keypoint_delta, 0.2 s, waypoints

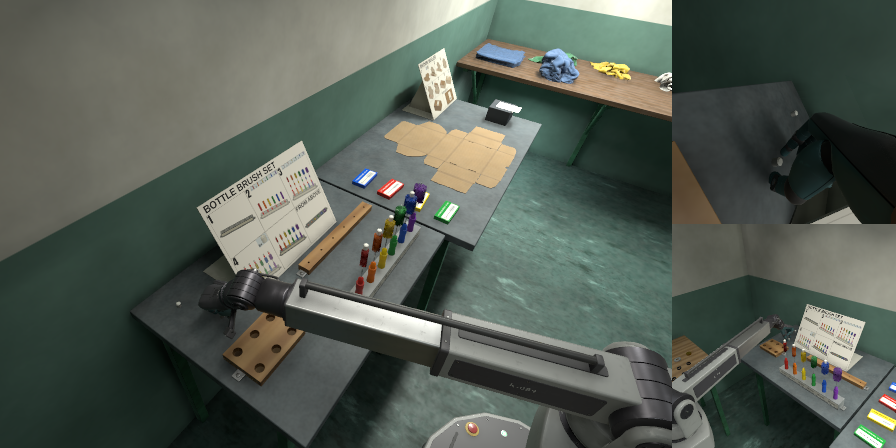R -247 856 591, 8 96 28, -96 0 28, 10, tips 15 28 122, 15 70 123, 7 35 85, -8 30 76, -18 32 67. Base. Camera 874, 4 66 75, 100 -6 0

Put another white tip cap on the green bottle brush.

R504495514487507476496507473t500500500i500497500m499501502r499501502l500501504 B500500500
